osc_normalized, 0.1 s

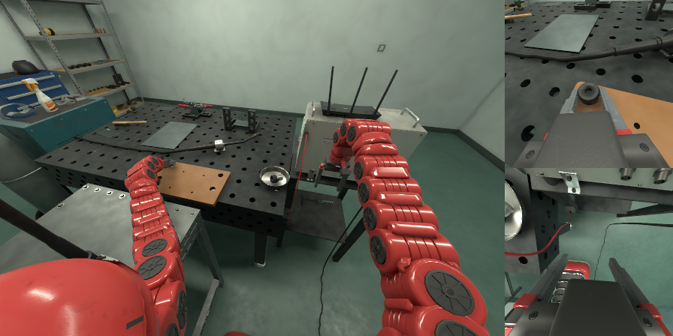R 719 -158 107, 0 0 -100, 0 -100 0, 80. L 745 649 47, 76 30 -57, 37 -93 0, 40. Camera 168 24 631, 73 19 -66, 25 -97 0

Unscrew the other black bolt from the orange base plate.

[-0.006, -0.002, 0.003, 0.000, 0.000, 0.001, -1.00, -0.009, -0.004, 0.009, 0.002, -0.005, 0.159, 0.25]
